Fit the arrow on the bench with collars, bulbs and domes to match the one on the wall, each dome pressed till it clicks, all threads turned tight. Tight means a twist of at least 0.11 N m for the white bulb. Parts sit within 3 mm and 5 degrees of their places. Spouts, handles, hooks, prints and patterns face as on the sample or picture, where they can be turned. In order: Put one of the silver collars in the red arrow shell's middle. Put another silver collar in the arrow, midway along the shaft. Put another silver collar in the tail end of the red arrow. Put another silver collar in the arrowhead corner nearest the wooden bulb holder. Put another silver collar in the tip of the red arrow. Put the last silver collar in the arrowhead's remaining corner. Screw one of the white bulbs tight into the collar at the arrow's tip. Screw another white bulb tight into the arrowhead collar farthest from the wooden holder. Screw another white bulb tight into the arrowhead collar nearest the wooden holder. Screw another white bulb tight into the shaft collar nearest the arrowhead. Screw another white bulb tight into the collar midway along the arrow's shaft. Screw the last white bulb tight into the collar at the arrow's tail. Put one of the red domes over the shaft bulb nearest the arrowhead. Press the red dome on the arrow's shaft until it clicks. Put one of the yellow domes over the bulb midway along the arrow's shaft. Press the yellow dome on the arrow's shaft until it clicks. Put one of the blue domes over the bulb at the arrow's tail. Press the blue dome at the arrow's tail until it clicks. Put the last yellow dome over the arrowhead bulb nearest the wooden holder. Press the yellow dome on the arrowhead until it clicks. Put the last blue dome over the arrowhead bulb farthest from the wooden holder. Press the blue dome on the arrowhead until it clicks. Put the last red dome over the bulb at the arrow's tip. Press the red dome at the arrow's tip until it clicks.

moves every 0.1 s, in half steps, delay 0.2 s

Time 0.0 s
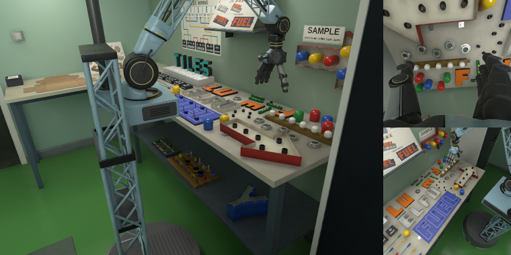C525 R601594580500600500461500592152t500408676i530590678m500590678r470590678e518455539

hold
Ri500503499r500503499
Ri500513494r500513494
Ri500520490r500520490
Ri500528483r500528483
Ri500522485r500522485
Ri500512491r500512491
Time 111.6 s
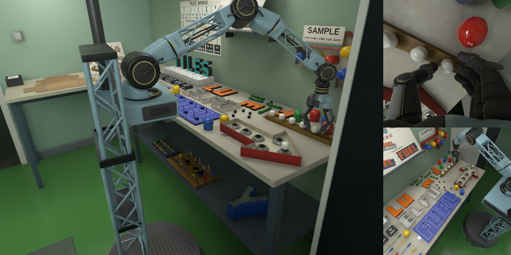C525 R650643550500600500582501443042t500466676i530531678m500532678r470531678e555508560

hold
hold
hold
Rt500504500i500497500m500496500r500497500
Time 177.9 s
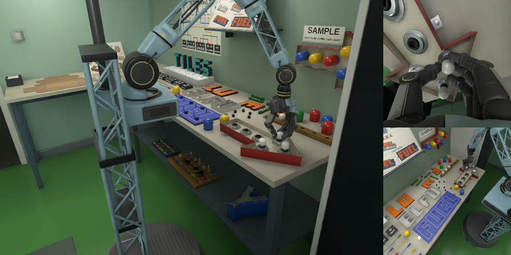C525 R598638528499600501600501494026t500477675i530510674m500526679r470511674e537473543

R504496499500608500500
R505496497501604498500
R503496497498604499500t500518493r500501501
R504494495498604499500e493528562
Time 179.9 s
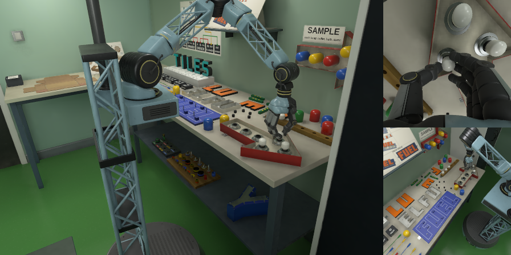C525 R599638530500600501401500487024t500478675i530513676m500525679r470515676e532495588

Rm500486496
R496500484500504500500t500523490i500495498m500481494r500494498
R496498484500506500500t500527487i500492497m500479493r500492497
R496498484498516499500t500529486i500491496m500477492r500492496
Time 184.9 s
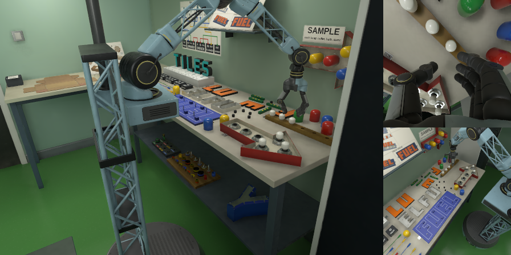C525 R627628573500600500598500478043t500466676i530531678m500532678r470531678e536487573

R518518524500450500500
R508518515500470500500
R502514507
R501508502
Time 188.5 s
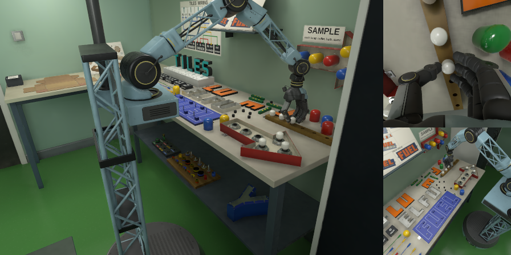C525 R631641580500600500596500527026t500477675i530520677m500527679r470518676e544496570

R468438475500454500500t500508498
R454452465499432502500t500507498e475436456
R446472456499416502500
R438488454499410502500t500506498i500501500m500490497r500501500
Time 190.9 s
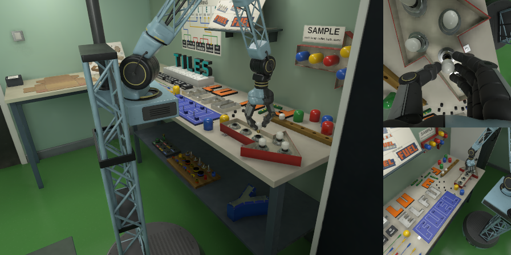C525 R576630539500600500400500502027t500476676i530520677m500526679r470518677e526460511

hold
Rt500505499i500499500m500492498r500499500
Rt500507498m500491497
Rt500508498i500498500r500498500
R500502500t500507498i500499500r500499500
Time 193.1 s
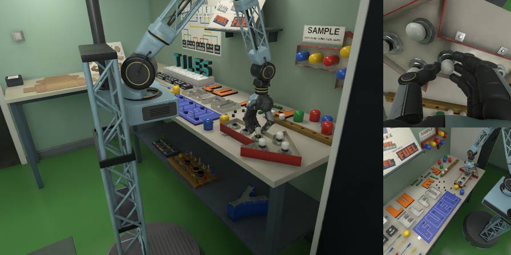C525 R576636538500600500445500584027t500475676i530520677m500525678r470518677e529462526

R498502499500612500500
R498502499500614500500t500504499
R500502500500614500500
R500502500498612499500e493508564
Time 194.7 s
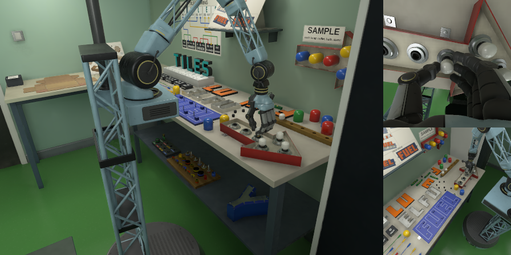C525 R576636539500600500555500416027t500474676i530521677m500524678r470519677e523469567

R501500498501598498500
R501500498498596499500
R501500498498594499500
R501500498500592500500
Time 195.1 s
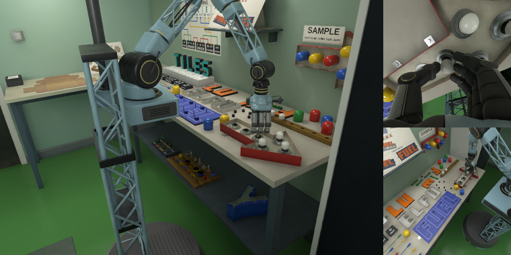C525 R576636539500600500476500403027t500474676i530521677m500524678r470519677e520477582

R501500498500590500500e492530543
R501500498500590500500
R501500498498588499500
R499500496500588500500e492530537
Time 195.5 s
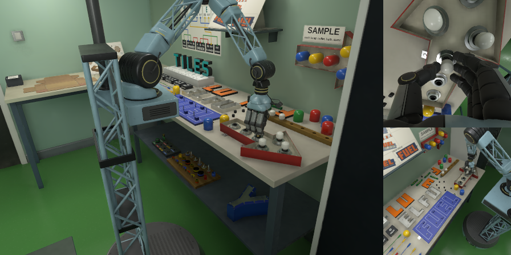C525 R576637539500600500421500439027t500474676i530521677m500524678r470519677e518483591

R499500496501588498500t500506498
R499500498500580500500
R499500498500570500500m500494499
R499498498500554500500e494520521
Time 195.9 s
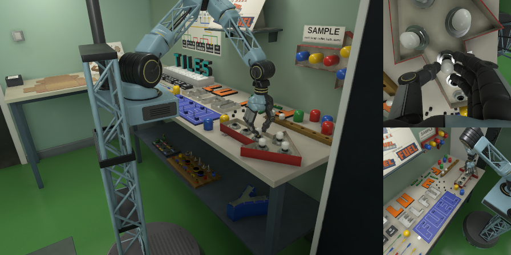C525 R576637539500600500400500491027t500474676i530521677m500524678r470519677e517487596

R499498498498536499500
R499500498498518499500
R499500498500506500500
Rt500505498
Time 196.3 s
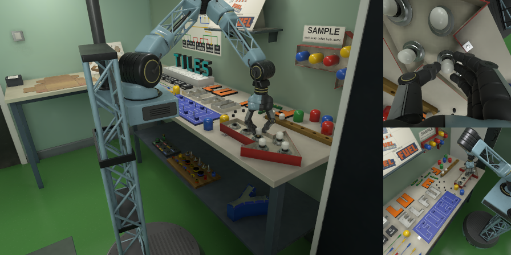C525 R576637539500600500403500526027t500474676i530521677m500525679r470519677e516492601

hold
Rt500504499m500495499
Rt500501500m500498500
Rt500499500m500501500
Ri500501500r500501500
Rt500499500i500502500m500501500r500502500
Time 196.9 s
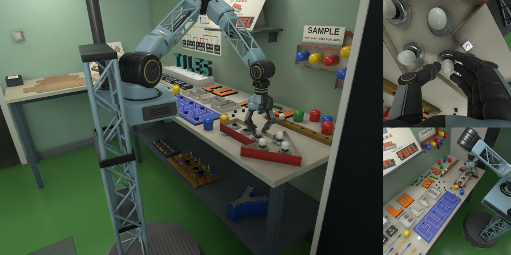C525 R576637539500600500404500527030t500473676i530521677m500526679r470519677e516492601

Rt500499500m500501500
Rt500497500i500503500m500503500r500503500
Rt500493499i500507500m500506499r500508500
Ri500507500m500505499r500509500
Rt500496500i500506501r500508501
Rt500499500m500501500
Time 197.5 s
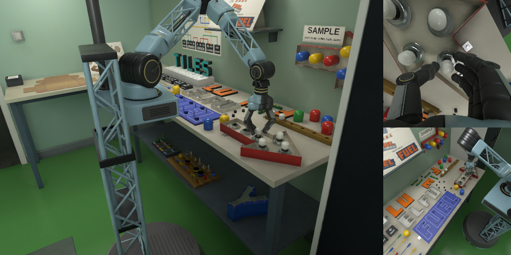C525 R576637538500600500404500527040t500468676i530527677m500531678r470526677e516492601

hold
Ri500501500
hold
R500500500500498500500
R500500500500486500500m500499500
R501500498500470500500
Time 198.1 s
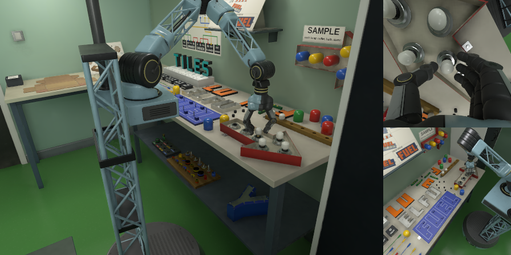C525 R576637539500600500403500526042t500466676i530531678m500532678r470530678e516492601

R501500498500446500500
R500500500500426500500e506478477
R500500500499414502500
R500500500499412502500
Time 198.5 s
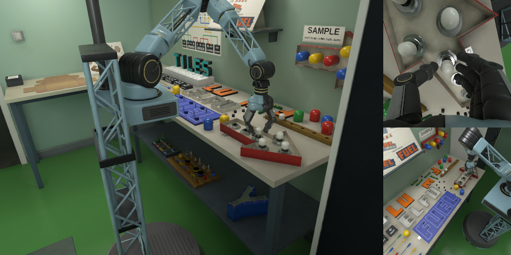C525 R576637538500600500400500497041t500466676i530531678m500531678r470530678e516489599

R500500500500410500500e506470464
R498500499500410500500
R498500499500410500500
R500500500500410500500e509472459
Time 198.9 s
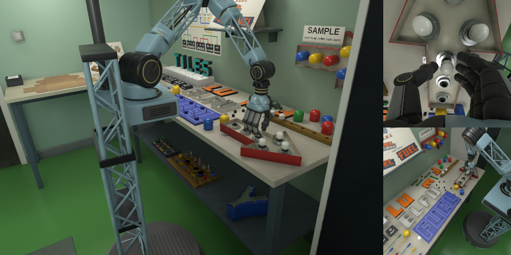C525 R576637538500600500422500437041t500466676i530531678m500531678r470530678e518484592

R501500498500408500500
R500500500499406502500
R500500500499406502500e510476455
R502500501502406501500
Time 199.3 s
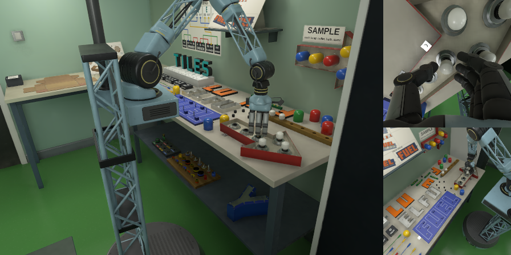C525 R576637538500600499487499401041t500466676i530531678m500531678r470530678e520476581

R500500500502404501500e511476451
R498498499500402500500
R498500501500400500500
R500500500500400500500
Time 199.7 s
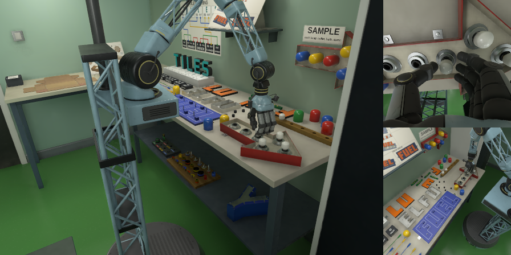C525 R576637538500600500555500416041t500466676i530531678m500531678r470530678e522471571

R501500498499396502500
R500500500499394502500
R500500500502392501500e511486445
R500500500502392501500
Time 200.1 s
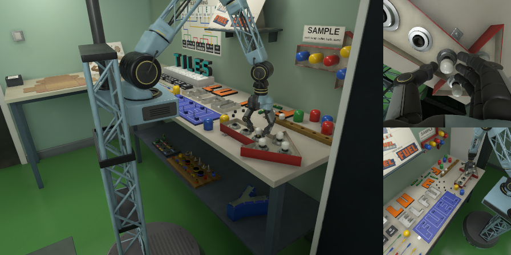C525 R576637538500600499597500478041t500466676i530531678m500531678r470531678e525467559

R500500500499392502500
R500500500500392500500
R500500500500392500500
R501500498500394500500
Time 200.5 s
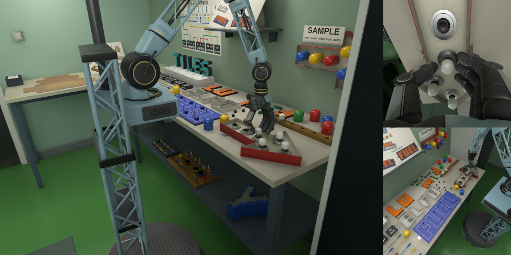C525 R576637539500600500589500546041t500466676i530531678m500531678r470531678e526465551

R500502500502394501500
R499502502501392502500
R501500498500392500500
R500500500500392500500e507498458
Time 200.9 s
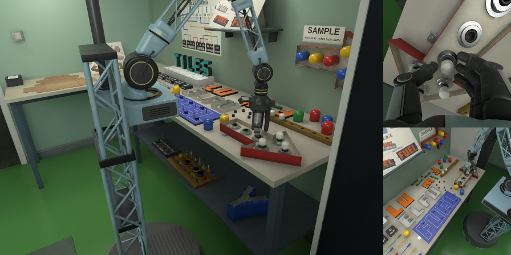C525 R576638539500600500530500596041t500466676i530531678m500531678r470531678e528463539

R498500501500394500500
R500500500500394500500
R500500500500392500500
R500500500500392500500
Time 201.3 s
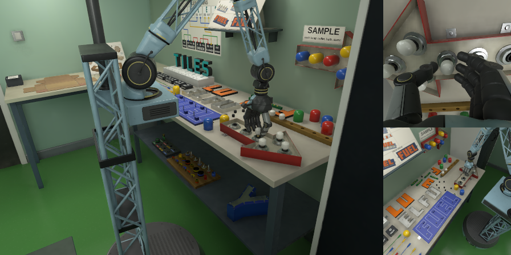C525 R576637538500600500444500583041t500466676i530531678m500531678r470531678e530463527

R500502500502392501500
R500502500502394501500e507508450
R501500498500394500500
R499500502500394500500
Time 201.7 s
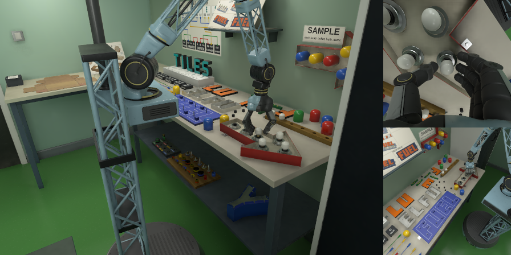C525 R576638538500600500404500527041t500466676i530531678m500531678r470531678e532464518

R499500502500412500500
R501500498500440500500e508512448
R500500500500470500500
R498500499500490500500
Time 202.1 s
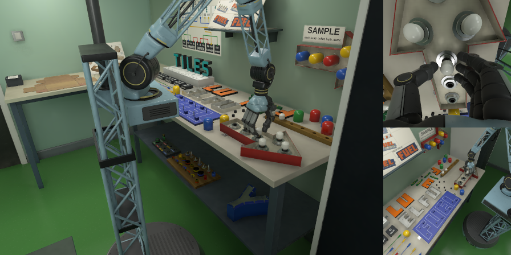C525 R576638538500600500411500455041t500466676i530531678m500531678r470531678e533466506

hold
hold
Ri500499500m500499500r500499500
Rt500504500i500496500m500495500r500496500
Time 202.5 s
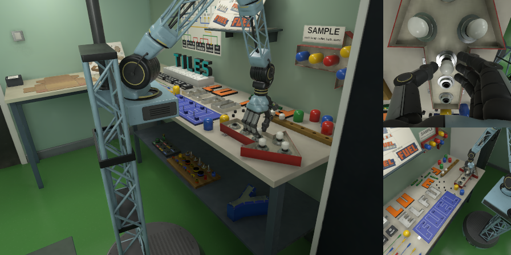C525 R576638538500600499413500451041t500466676i530531678m500531678r470531678e534467504

Rt500508500i500492500m500492500r500492500
Rt500511500i500490500m500489500r500490500
Rt500510500i500495500m500494500r500495500
Rt500499500i500495500m500500499r500495500
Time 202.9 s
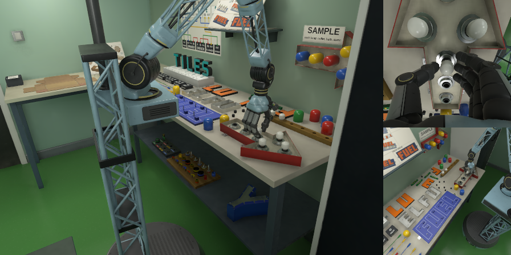C525 R576638538500600500413500451029t500472676i530524678m500524679r470524678e534467504

Rt500506498i500498499m500494498r500498499
Rt500515494i500493497m500489496r500493497
R500500500t500524490i500490496m500485495r500490496
R500500500500510500500t500524490i500491497m500485495r500491497e500502492
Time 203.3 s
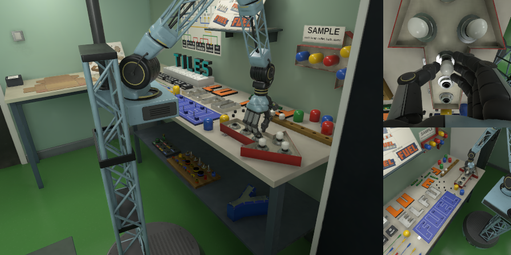C525 R576638538500600500413500451027t500474676i530519677m500524678r470519677e534467504

R498500499500528500500i500494498m500483495r500494498e499502489
R496498499502558501500i500496499m500481494r500496499
R496498499500588500500
R496500499500606500500
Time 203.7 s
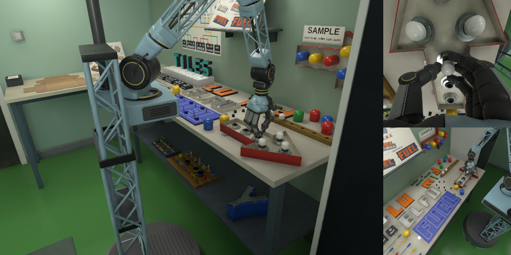C525 R577638539500600500404500471026t500477675i530510674m500525678r470510674e534467504

R496498499500612500500
R496498499500614500500
R496498501498614499500
R496498501498614499500
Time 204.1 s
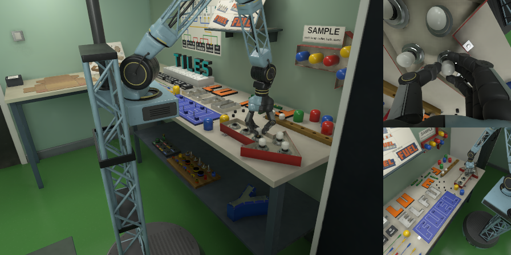C525 R577638538500600500408499539026t500477675i530509674m500526678r470509674e533465511

R498498501498614499500
R498498501500612500500e489494561
R497498503498612499500
R499498504498612499500
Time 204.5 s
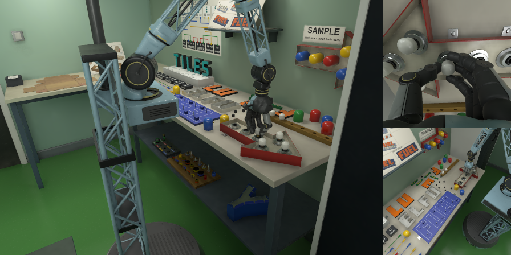C525 R576638538499600500466499594026t500477675i530509674m500526679r470508674e531464522

R499496504498614499500
R501496502498614499500
R501496502498612499500
R501496502498612499500
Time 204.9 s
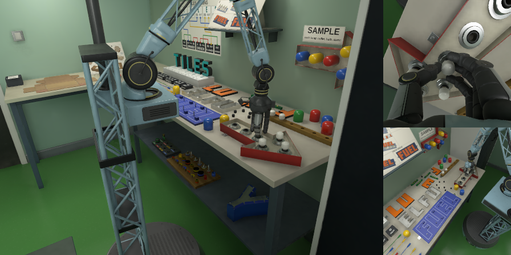C525 R576638538500600501546500589026t500477675i530509674m500526679r470508674e529463533

R504496501498612499500
R504496501498612499500
R504496499498614499500
R504496499500614500500
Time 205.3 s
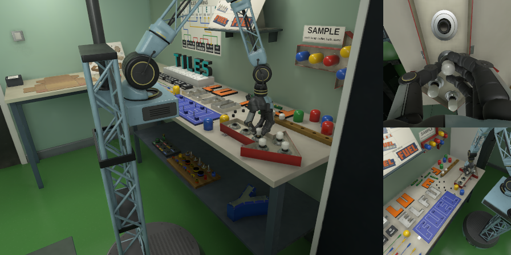C525 R575638539500600500598500518026t500477675i530509674m500526679r470508674e527465547

R505496497500612500500t500520492m500479494
R505496497500612500500e487516569
R503494497498610499500
R503496497498606499500
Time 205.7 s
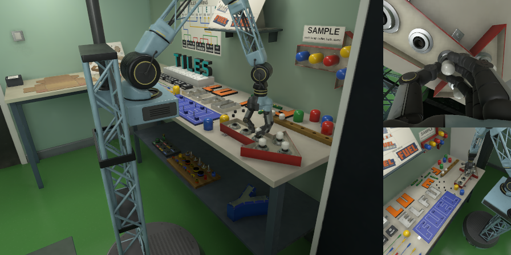C525 R576638539500600501586500449026t500477675i530509674m500525679r470508674e526466555

R502496494500604500500
R502494494500602500500t500519493i500501501m500481494r500501501
R502496494500600500500
R500496494500600500500t500519493i500501501r500501501
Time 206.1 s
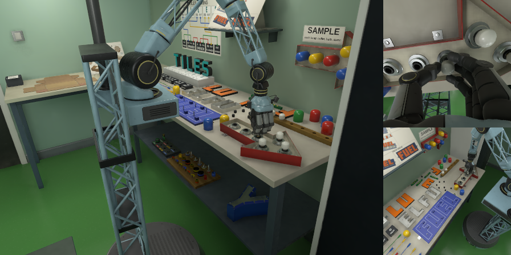C525 R576638539500600500525500403026t500476676i530509674m500525679r470508674e524471568

R500494494500598500500t500518493i500501500m500483494r500501500
R499494496500594500500t500516494i500502501m500484495r500502501e488528553
R499496496500594500500
R499494496500594500500t500516494m500485495
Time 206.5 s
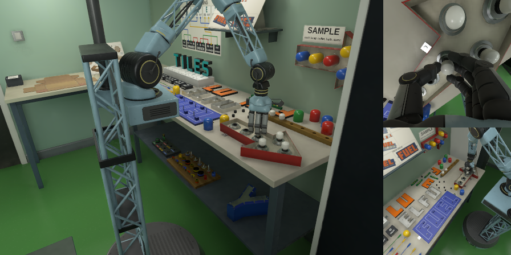C525 R576638539500600500449500414026t500476676i530510675m500525679r470510675e521477582

R497494495500594500500t500515494i500501500r500501500
R497494495498592499500i500501500r500501500
R497494497498590499500t500514495e486528542
R497494497500584500500t500515494
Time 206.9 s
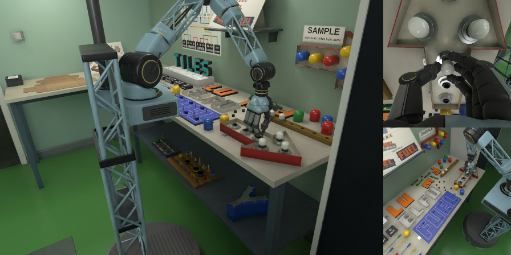C525 R576638539500600500409500458026t500476676i530512675m500525679r470511675e520482588

R497494497501574498500t500516494
R497494497501556498500m500484495e489528534
R497494497500538500500
R499494498500522500500
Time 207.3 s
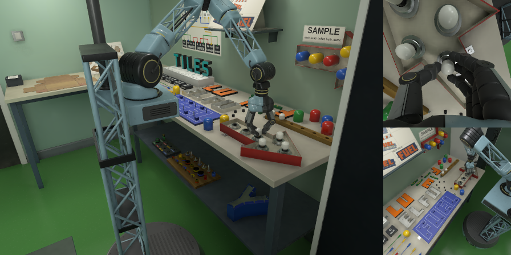C525 R576638539500600500402500518026t500476676i530512675m500525679r470512675e518489597

hold
hold
Rt500514495i500499500m500485496r500499500
Rt500506498m500494498
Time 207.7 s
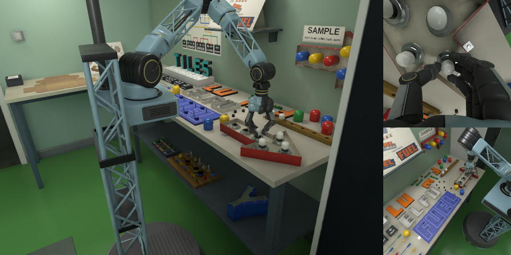C525 R576639539500600501404500527026t500476676i530512675m500525679r470512675e518491599

Rt500499500i500501500m500501500r500501500
hold
Rt500499500i500502500r500502500
Ri500502500m500501500r500502500
Rt500498499i500503500m500502499r500503500
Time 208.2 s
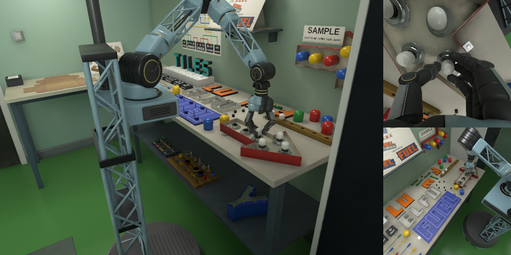C525 R576638538500600500404500527030t500474677i530512675m500527680r470512675e517491599

Rt500494499i500509501m500505499r500509501
Rt500491499i500514502m500507499r500515502
Rt500494500i500514502m500504500r500514502
Rt500497500m500501499
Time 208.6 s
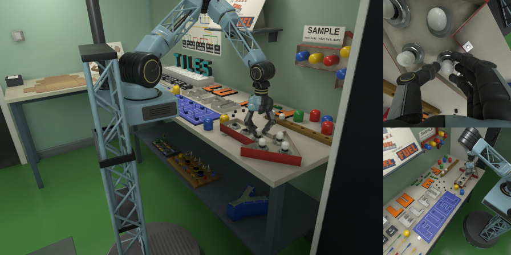C525 R576638538500600500404500527036t500471676i530518676m500530679r470518676e517490599

Ri500505501r500505501
Rm500499500
Rm500499500
Ri500501500r500501500
R500500500500488500500
R500500500500470500500
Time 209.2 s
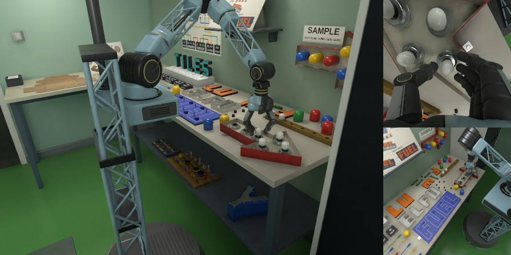C525 R576638538500600500404500527042t500466676i530530678m500532678r470530678e517490599

R500500500500448500500e501488488
R498500499500428500500
R499500502500416500500
R500498500500412500500
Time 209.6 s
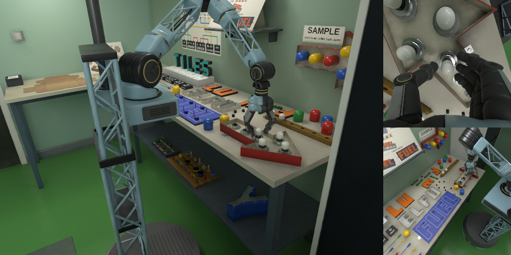C525 R576638538500600500400500500042t500466676i530531678m500531678r470531678e518488596

R501498498499410502500e507474469
R500498500499408502500
R500500500500410500500e508474465
R500500500500410500500
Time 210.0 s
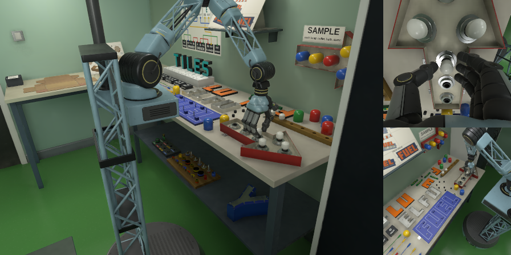C525 R576638538500600500416500446042t500466676i530531678m500531678r470531678e519483590

R498500499500408500500
R500498500500406500500
R500500500500404500500e511474453
R500500500502402501500
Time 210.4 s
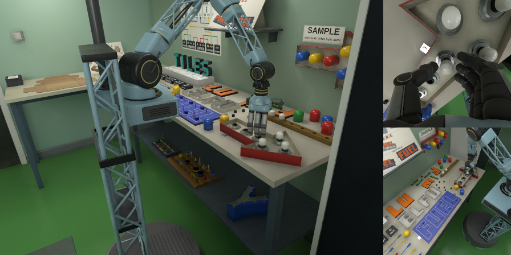C525 R576638538500600500477500403042t500466676i530531678m500531678r470531678e521476579

R500500500501402502500
R501498498500402500500e509478451
R500498500500400500500
R498500501500398500500
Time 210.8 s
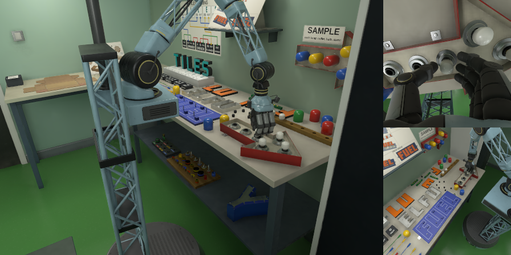C525 R576638538500600500547500411042t500466676i530531678m500531678r470531678e524471569

R500500500500396500500
R501500498500394500500
R500500500499392502500
R500500500501392502500e508490448
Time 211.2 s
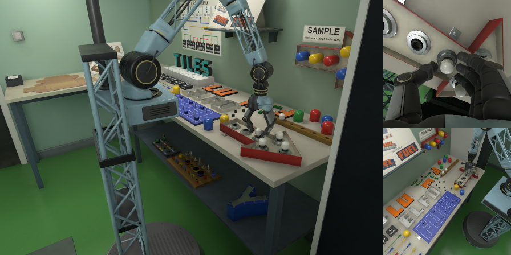C525 R576638538501600500595499468042t500466676i530531678m500531678r470531678e526466557

R500498500502392501500
R498500499500392500500
R500498500500394500500
R502500501500394500500
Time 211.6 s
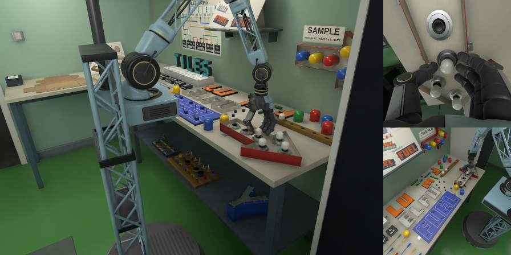C525 R576638538500600500589500546042t500466676i530531678m500531678r470531678e527464546

R500500500499392502500
R498500499499392502500
R500500500502392501500
R500500500502394501500e509498453
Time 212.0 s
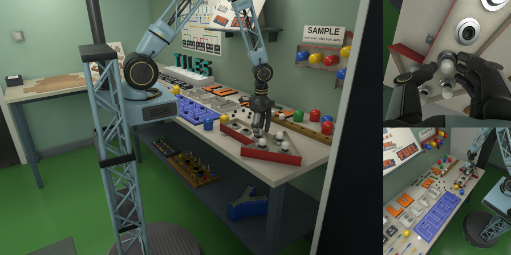C525 R576638538500600499529501596042t500466676i530531678m500531678r470531678e529463536

R501500498500394500500
R499500502500392500500
R500500500500392500500
R501500498500392500500
